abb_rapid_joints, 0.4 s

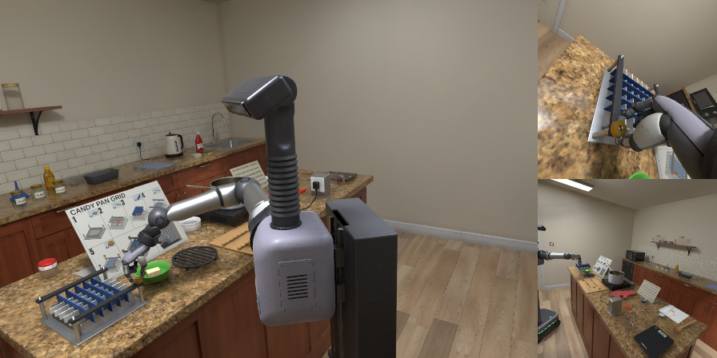R joints 143 82 28 102 -82 -44 -5, 493 -340 91, 0 0 -100, 94 34 0, 6, tips 5 25 105, 21 50 105, 5 37 60, -8 35 54. Torso joints 825. Base. Camera 132 734 657, -7 -96 -26, -99 9 -8
MoveAbsJ [143.5,82.3,28.4,102.1,-82.4,-43.8,-5.4], vmax, fine, tool0;
g_MoveTo 6.5;
Set_thumb [4.9,24.7,104.8];
Set_index [20.6,50.2,105.4];
Set_middle [5.5,37.4,60.2];
Set_ring [-8.2,34.6,54.2];
Set_torso [825.5];
Set_base [0.0,0.0,0.0];

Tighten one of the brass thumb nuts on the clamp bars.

MoveAbsJ [143.5,82.4,28.4,102.1,-82.5,-43.8,-5.3], vmax, fine, tool0;
g_MoveTo 0.1;
Set_thumb [16.8,37.0,100.8];
Set_index [15.8,38.5,100.3];
Set_middle [5.5,37.3,59.5];
Set_ring [-8.1,34.6,53.4];
Set_base [-0.1,-0.2,0.0];
